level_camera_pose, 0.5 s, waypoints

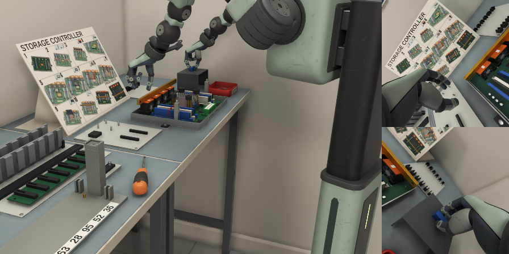R 17 391 1708, -1 100 0, -94 -1 35, 7, tips 13 28 104, 20 48 105, 5 48 106, -8 34 52. L -145 357 1287, 1 100 1, 93 0 -36, 32, tips 13 -17 105, 20 -62 105, 5 -62 105, -8 -34 55. Base. Camera 481, 1 36 93, 100 -2 0
R504598677499600500406499535007t500500500i500500500m500500500r500500500 L464589572501600501593500464032t500500500i500500500m500500500r500500500 B500500500

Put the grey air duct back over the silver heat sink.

R504576671499600500406499535000t502516494i498491497m500491496r500500497 Lt500501500r500500499
